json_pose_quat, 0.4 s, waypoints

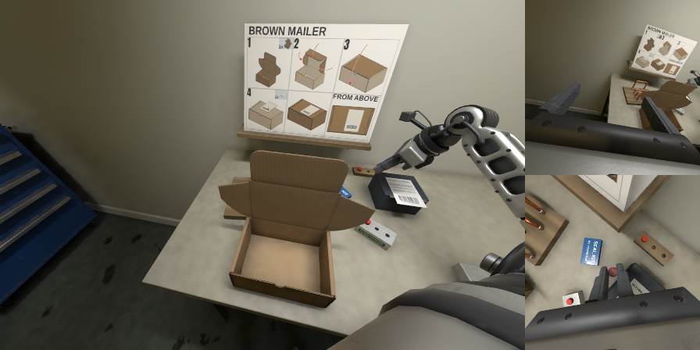R 370 -529 126, 45 16 -88, 35 -94 1, 15. L 314 294 377, 77 -56 -30, -58 -81 4, 110. Base. Head -22 42. Camera 117 -31 471, 69 -28 -67, -37 -93 0
{"right": {"position": [0.370, -0.529, 0.126], "rotation": [0.041, -0.954, -0.173, -0.243], "gripper": 0.015}, "left": {"position": [0.314, 0.294, 0.377], "rotation": [0.196, 0.771, -0.235, 0.558], "gripper": 0.110}, "base": [0.000, 0.000, 0.000], "head": [-0.383, 0.732]}

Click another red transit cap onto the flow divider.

{"right": {"position": [0.246, -0.462, 0.093], "rotation": [0.043, -0.955, -0.181, -0.231], "gripper": 0.000}, "head": [-0.381, 0.732]}
